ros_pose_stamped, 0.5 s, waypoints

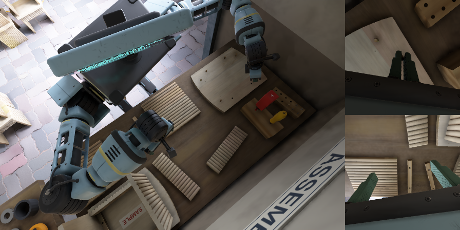R 403 -156 200, 0 0 -100, 0 -100 0, 110. L 545 405 71, 30 17 -94, 52 -86 1, 6. Base. Camera 556 -206 880, -26 22 -94, 77 64 -6
right_pose: {position: {x: 0.4029, y: -0.1563, z: 0.2003}, orientation: {x: 1.000, y: 0.000, z: 0.000, w: 0.000}}
right_gripper: {position: 0.1100}
left_pose: {position: {x: 0.5455, y: 0.4052, z: 0.0713}, orientation: {x: -0.948, y: -0.266, z: -0.173, w: 0.042}}
left_gripper: {position: 0.0063}
base: {forward: 0.0000, left: 0.0000, turn_left: 0.000}

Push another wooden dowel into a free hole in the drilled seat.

left_pose: {position: {x: 0.5451, y: 0.4058, z: 0.0476}, orientation: {x: -0.948, y: -0.265, z: -0.173, w: 0.042}}
left_gripper: {position: 0.0000}
